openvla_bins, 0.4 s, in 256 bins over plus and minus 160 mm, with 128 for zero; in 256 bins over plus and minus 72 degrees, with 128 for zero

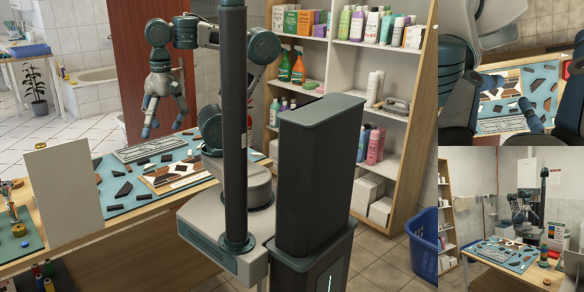R -155 -65 1089, 3 91 42, -95 -10 30, 41, tips 0 -28 158, 124 0 138, 0 32 158, -124 0 138. Base. Camera 1510, -3 -91 -42

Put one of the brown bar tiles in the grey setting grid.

154 130 173 129 155 140 35 128 133 126 127 128 130 128 121 125 129 128 130 128 128 128
